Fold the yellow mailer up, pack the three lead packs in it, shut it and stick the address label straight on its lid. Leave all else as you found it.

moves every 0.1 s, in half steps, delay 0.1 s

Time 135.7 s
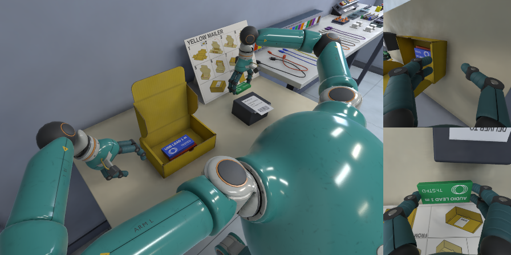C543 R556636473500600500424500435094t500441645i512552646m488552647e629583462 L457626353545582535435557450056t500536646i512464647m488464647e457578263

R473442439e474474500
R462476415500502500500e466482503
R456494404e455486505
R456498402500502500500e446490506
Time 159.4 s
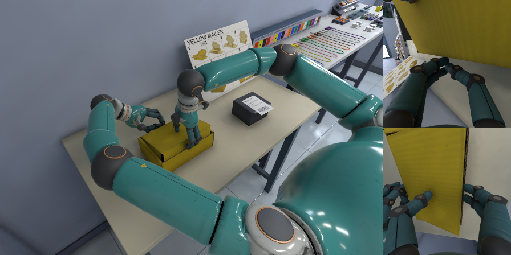C543 R493630385490599512562516424060t500461645i512538646m488538646e566571408 L470638411568564535443577470000t500504644i512496646m488494646e459591323

R505516493490500494500t500491500i500506500 L480448496500502504500
R505520493492500494500t500494500 L470416490505506513500
R504522495t500496500 L469414481514514530500
R503520497 L471432471518520544500
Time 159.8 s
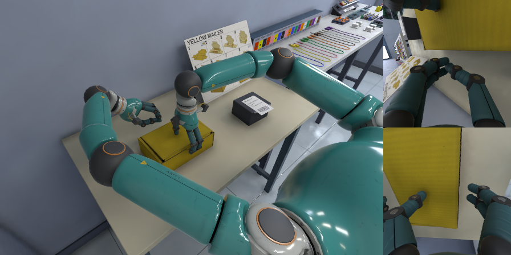C543 R494633383495600506563508423081t500450645i512548646m488547646e566574409 L466628410566566535439575473000t500504644i512496646m488494646e459586323

R503514499 L476448468520522552500e494434446
R499506502t500501501 L480458470522524552500
R499486502502500501500t500502501 L484464472522524552500
R502462501507500505500t500503501 L484470472522524552500
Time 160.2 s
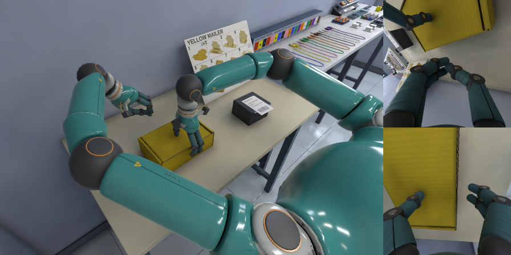C543 R495634383494600506563508423084t500447645i512548646m488547646e566575409 L460616404544581538413549495000t500504644i512496646m488494646e458572312

R505434493516500513500t500503500 L484468470522524552500
R509430489521500517500 L487470473520520545500
R506456492514500512500 L494482484511510526500
hold
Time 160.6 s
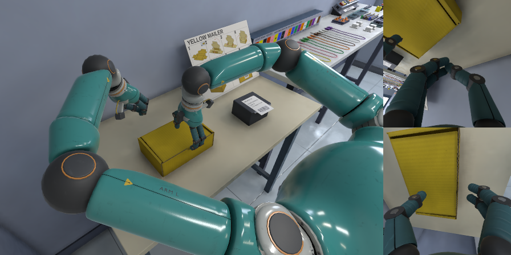C543 R496623382486598517562522424080t500450646i512548646m488547646e569566408 L456610398519587547402512516000t500504644i512496646m488494646e457566298

L498504504500500500500
L499502502
hold
hold
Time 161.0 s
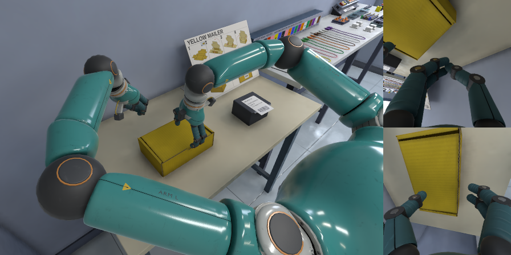C543 R496621382484597518561524425080t500451645i512548646m488547646e569565408 L456610397516587547402509517000t500504644i512496646m488494646e457566297

hold
B495503496
B484508488
B470516477
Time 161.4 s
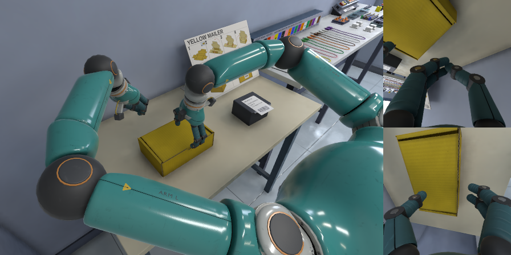C543 R496622382485597518561524425080t500451645i512548646m488547646e570565407 L456610398516587547402509518000t500504644i512496646m488494646e457566296

B459522469
B453525465
B455524466
B460522470
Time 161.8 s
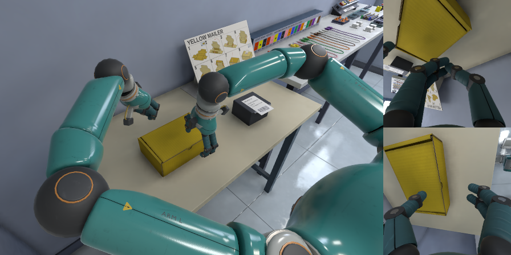C543 R505621371486597520554524420080t500451645i512548646m488547646e581565391 L467609390520586546404509526000t500504644i512496646m488494646e459566290

B470516478
B485508488
hold
hold
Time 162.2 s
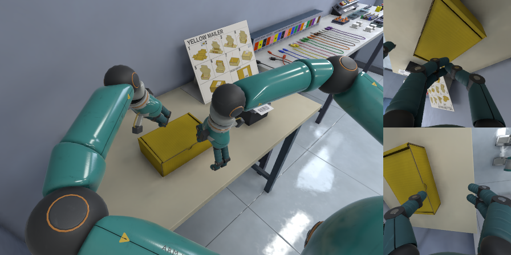C543 R512621361487597521549525416080t500451645i512548646m488547646e589565376 L476609382523586545406509533000t500504644i512496646m488494646e460566284

hold
hold
hold
hold
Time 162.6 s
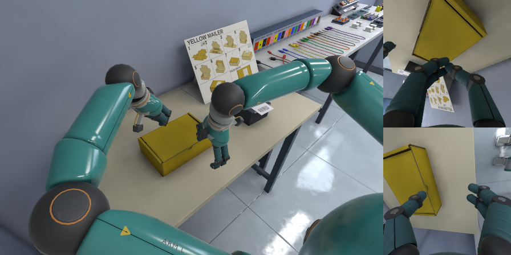C543 R512621362488597521549524416080t500451645i512548646m488547646e589565377 L476609384524586544406509533000t500504644i512496646m488494646e460566285

hold
hold
R505498504i500499500m500498500 L499500502
R534494527506498507500t500509500i500490500m500490500 L491500511500498500500t500501500i500499500m500499500
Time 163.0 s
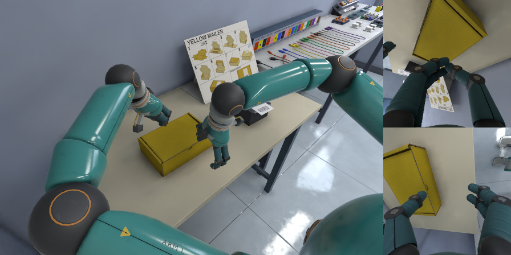C543 R512621362488597521549524416080t500451645i512548646m488547646e589565377 L476609384524586544406509533000t500504644i512496646m488494646e460566285

R567490552510494513500t500512500i500487500m500487500 L483500521500494500500t500510501i500491501m500492501
R584488563511494515500i500488500m500488500 L483500525500492500500t500518501i500484500m500485500
R585486566512494514500t500510500i500488500m500488500 L481500525500492500500t500518500i500482500m500485500
R581490566510494513500t500511500i500488500m500488500 L479500524500494500500t500512500i500488500
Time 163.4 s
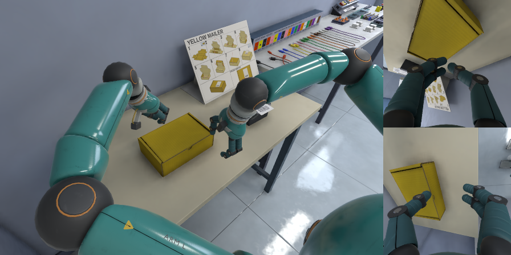C543 R524619372479594526549533419059t500461646i512537646m488536646e605563386 L473609388522586545405509529008t500513645i512489647m488488647e461566288

R578494567510494513500t500512500i500488500m500488500 L477502525499494502500t500505500
R579496570511494511500t500511500i500495500m500496500e616506522 L478502526499492502500
R579498572509494510500t500505500i500495500m500496500e618512514 L479500524500492500500m500499500
R577500571508494512500t500501500i500499500m500499500e619518506 L479500524500494500500
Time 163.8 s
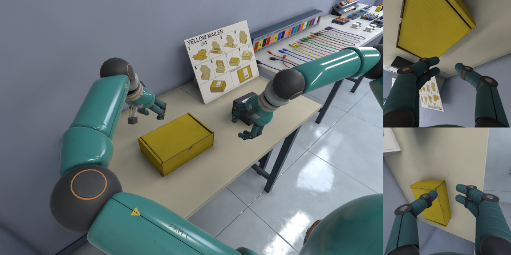C543 R542618387468589533549545425033t500474646i512524646m488524646e630564393 L468610394519587546403509524030t500524645i512477647m488478646e463567293

R577502569508494512500t500506498i500494499m500494499 L478500526502494501500
R581504566510492513500t500502500i500498500m500498500 L480500526502492501500
R582506562514494514500t500507498i500496499m500496499 L482502523500492500500
R586506559515494517500t500499501i500501501m500501501 L488500512
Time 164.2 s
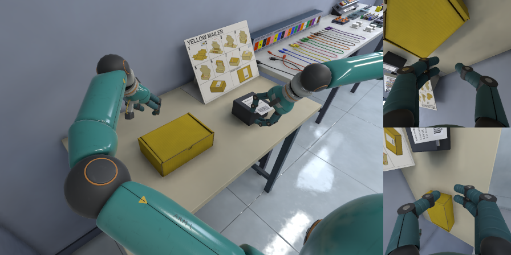C543 R559618402458583537548554431024t500479645i512520646m488520646e657569393 L463610399517586547402509519030t500524645i512477647m488477646e465568299

R587508556516494518500 L496500505
R588520554519494521500
R580534548521494522500
R550550531523496518500
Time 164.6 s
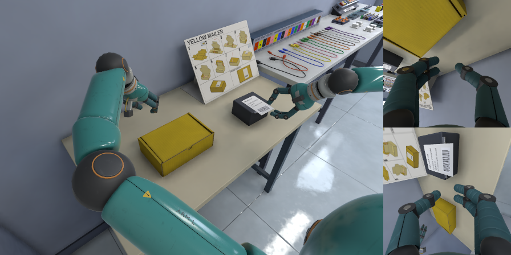C543 R577620415445571545542569441026t500478646i512521647m488521647e683575382 L461610401516587547402509518030t500524645i512477647m488477646e466568301

R518562514522500516500
R502566505520500515500
R499540502513498510500
R499512502
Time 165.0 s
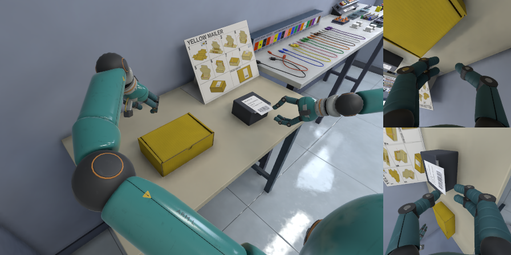C543 R584632419437556554533582454026t500478646i512521647m488521647e692580376 L461610401516587547402509517030t500524645i512477647m488477646e466568301

hold
hold
R487498516
R476500531
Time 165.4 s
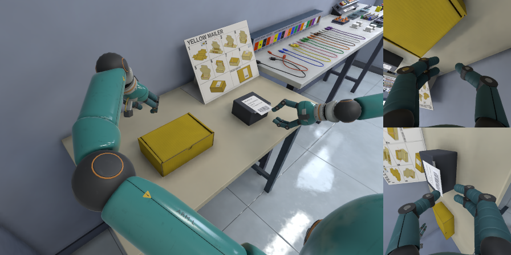C543 R584634420435553554532584456026t500478646i512521647m488521647e692581376 L461610401516587547402509517030t500524645i512477647m488477646e466568301

R473500539
R475500535
R485500520
R495500507
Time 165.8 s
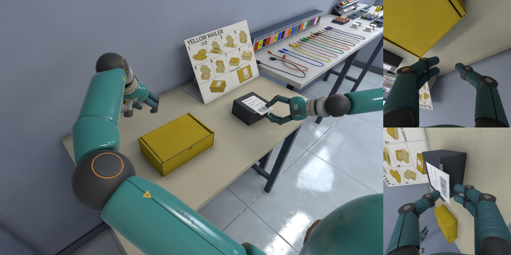C543 R578634427435553554532584456026t500478646i512521647m488521647e687583381 L461610401516587547402509517030t500524645i512477647m488477646e466568301

hold
hold
Rt500505500i500495500m500495500
Ri500494500
Rt500505500i500494500m500494500
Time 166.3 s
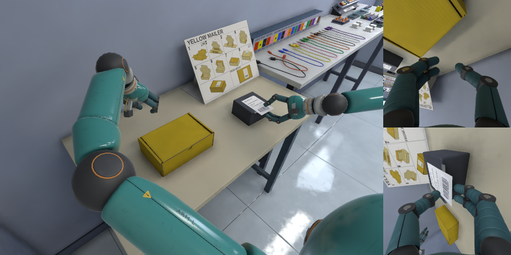C543 R577634428435553555532584456024t500479646i512520647m488520647e686583382 L461610401516587547402509517030t500524645i512477647m488477646e466568301

Rt500505500i500494500m500494500
Rt500505500i500494500m500494500
Rt500505500i500494500m500494500
Rt500505500i500494500m500494500
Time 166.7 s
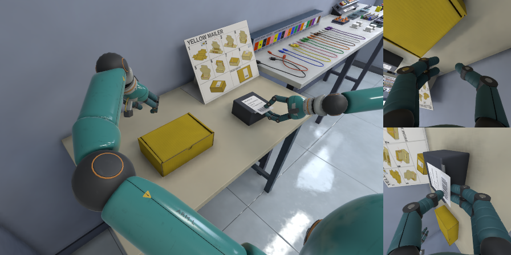C543 R578634428435553555532584456012t500485646i512514647m488514647e686583382 L461610401516587547402509517030t500524645i512477647m488477646e466568301

Rt500505500i500494500m500494500
Rt500505500i500495500m500495500
Rt500502499i500498499m500498499
Rt500505497i500496497m500495497
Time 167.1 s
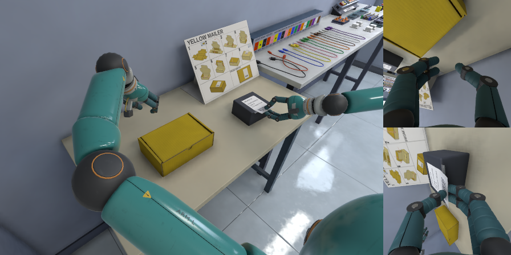C543 R578634428435553555532584456000t500491646i512507647m488508647e686583382 L461610401516587547402509517030t500524645i512477647m488477646e466568301

Rt500509495i500493496m500492496
R500498500t500510495m500492496
R502496501t500510495
R502494501
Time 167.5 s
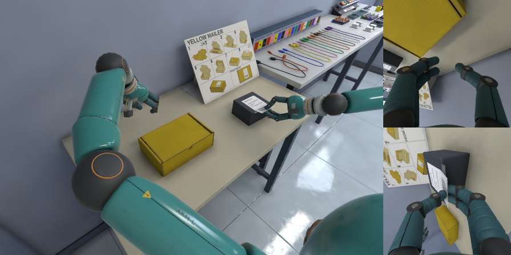C543 R577634428435553555532584456000t500492645i512505646m488506646e686583382 L461610401516587547402509517030t500524645i512477647m488477646e466568301

R503494499
R503494499
hold
hold
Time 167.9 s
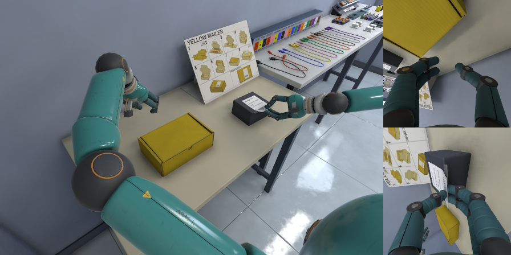C543 R578633428435553555532584456000t500492645i512505646m488505646e686583382 L461610401516587547402509517030t500524645i512477647m488477646e466568301

hold
R499484497
R502468494
R502446494
